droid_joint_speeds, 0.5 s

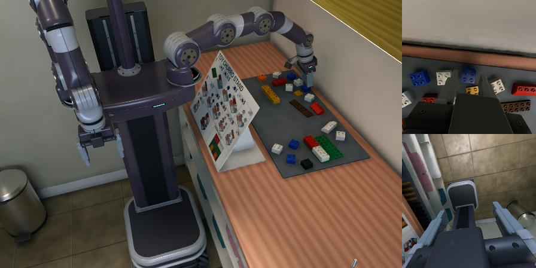R joints -11 4 22 127 0 27 11, 322 -134 224, 0 0 -100, 0 -100 0, 94. L joints 102 78 3 47 6 41 -21, -48 783 58, 2 22 -97, 100 -9 0, 43. Torso joints 825. Base. Camera 1152 -14 975, -73 17 -66, 27 96 -6

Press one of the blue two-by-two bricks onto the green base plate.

[0.00, 0.00, 0.00, 0.00, 0.00, 0.00, 0.00, 0.00, -0.01, 0.02, 0.01, 0.00, -0.01, -0.03, 0.05, 0.54, 0.000, 0.000, 0.000, 0.000]
